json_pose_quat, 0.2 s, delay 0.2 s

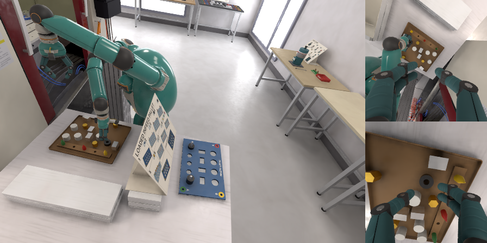R 367 229 84, 0 -1 -100, 48 88 -1, 46, tips 0 -32 145, 12 31 147, -12 31 146. L 499 172 483, 0 0 -100, 97 -23 0, 35, tips 0 27 146, 12 -25 146, -12 -25 147. Base. Camera 535 1058 969, -50 -55 -67, -82 56 15
{"right": {"position": [0.367, 0.229, 0.084], "rotation": [0.003, 0.247, 0.969, -0.006], "gripper": 0.046, "thumb": [0.000, -0.032, 0.145], "index": [0.012, 0.031, 0.147], "middle": [-0.012, 0.031, 0.146]}, "left": {"position": [0.499, 0.172, 0.483], "rotation": [0.001, 0.784, 0.621, 0.001], "gripper": 0.035, "thumb": [0.000, 0.027, 0.146], "index": [0.012, -0.025, 0.146], "middle": [-0.012, -0.025, 0.147]}, "base": [0.000, 0.000, 0.000]}

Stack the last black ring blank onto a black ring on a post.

{"right": {"position": [0.366, 0.230, 0.062], "rotation": [0.000, 0.247, 0.969, -0.002], "index": [0.012, 0.032, 0.147]}, "left": {"position": [0.499, 0.172, 0.482], "thumb": [0.000, 0.026, 0.145]}}
